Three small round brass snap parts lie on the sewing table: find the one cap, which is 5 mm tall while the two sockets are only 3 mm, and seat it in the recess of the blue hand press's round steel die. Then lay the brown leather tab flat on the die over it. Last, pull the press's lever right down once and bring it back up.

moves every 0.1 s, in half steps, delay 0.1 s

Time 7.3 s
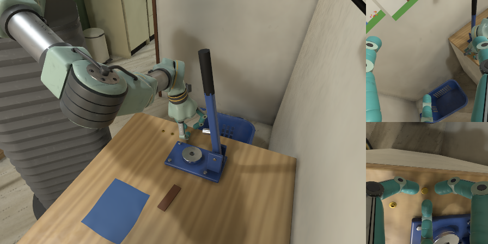C541 R507640394525597506568487428027t500478633i519511632m481511632e460558333 L468512477578533447442506419142t500582647i571459647m429459647e404520570

hold
hold
hold
hold
Rt500504500i496498500m504498500
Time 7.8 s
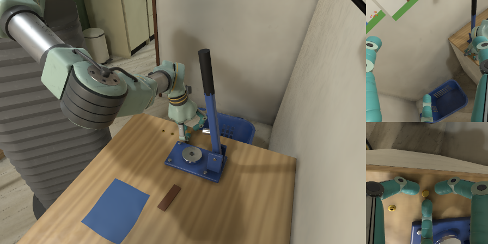C541 R507641395525597506568487428027t500479632i519511632m482511632e460559333 L468512477578533447442506419142t500582647i571459647m429459647e404520570

R498500500
Ri496498500
Rt500503501i496498500m503498501
Rt500503501i496498500m503498501
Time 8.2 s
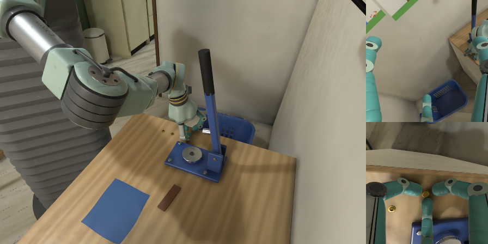C541 R507641395525597506568487428018t500483632i515509632m485509632e460559333 L468512477578533447442506419142t500582647i571459647m429459647e404520570

Rt500503501i496497500m503498501
Rt500504500i496497500m504497500
Rt500504500i496497500m504497500
Rt500504500i496498500m504497500
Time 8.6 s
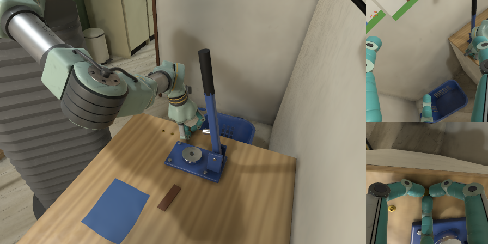C541 R507641395525597506568487428008t500488632i510505633m490506632e460559333 L468512477578533447442506419142t500582647i571459647m429459647e404520570

Rt500499500i499500499m500499500
Rt500501499i496498497m503498498
Rt500502497i495497495m504497496
R498494500t500503498m504498497
R498486500
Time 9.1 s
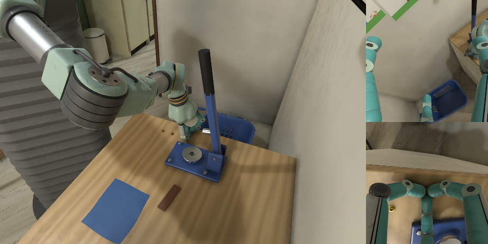C541 R507641394525597506568487428006t500488632i510505633m491505632e460559333 L468512477578533447442506419142t500582647i571459647m429459647e404520570

R498476500
R498468502
R498462502
R498458502
